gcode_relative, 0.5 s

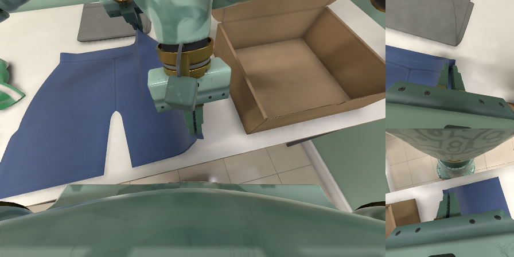R 317 -4 116, -37 -9 -93, -24 97 0, 4. L 695 184 91, 46 11 -88, 23 -97 0, 9. Base. Head 0 69. Camera 220 0 362, 36 0 -93, 0 -100 0

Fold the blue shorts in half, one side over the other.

T1 G91 G1 X0.2 Y3.6 Z5.4 A0.0 B0.0 C0.0 S6.3
T2 G91 G1 X-1.2 Y2.1 Z3.3 A0.0 B0.0 C0.0 S6.2
M100 (base) -0.2 0.7 0.0
